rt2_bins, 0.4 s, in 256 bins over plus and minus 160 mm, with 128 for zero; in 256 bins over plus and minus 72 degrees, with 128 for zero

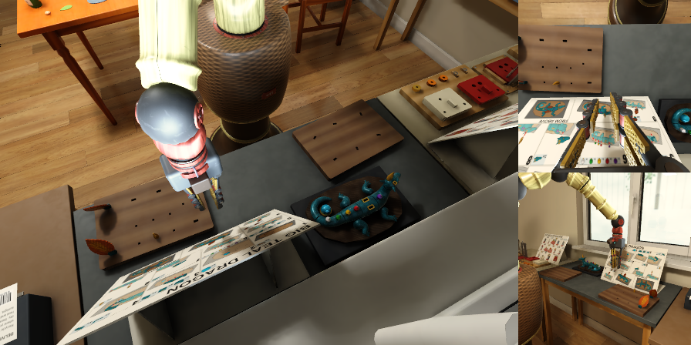R 528 -401 150, 0 0 -100, 13 99 0, 24. Camera 806 -441 694, -43 27 -86, 56 83 -2

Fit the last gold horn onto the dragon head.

0 103 44 106 129 128 122 209
